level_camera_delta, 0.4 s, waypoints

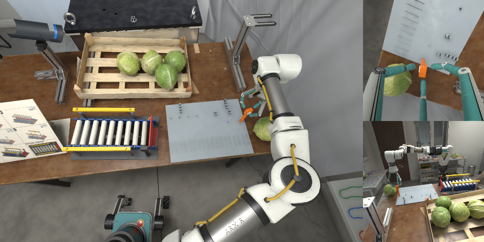R 350 724 396, 0 100 0, 2 0 100, 45, tips 0 -30 199, 25 14 199, -25 14 199. Base. Camera 868, 3 91 41, 100 -3 0

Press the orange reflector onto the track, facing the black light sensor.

R500557500500500500500t500500500i500500500m500500500
